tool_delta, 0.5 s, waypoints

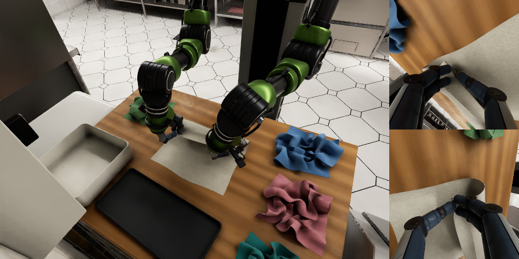R -107 553 519, 21 91 37, 50 -42 76, 0, tips 0 -7 143, 12 8 145, -12 8 145. L 64 546 425, 21 91 37, -89 33 -31, 8, tips 0 13 145, 12 -13 146, -12 -12 146. Base. Camera 600, -5 72 69, 100 7 0

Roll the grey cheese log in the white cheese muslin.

R499492497500500500526t500486503i500513501m500513502 L504507499500500500518t500509501i500492500m500490501 B500500500
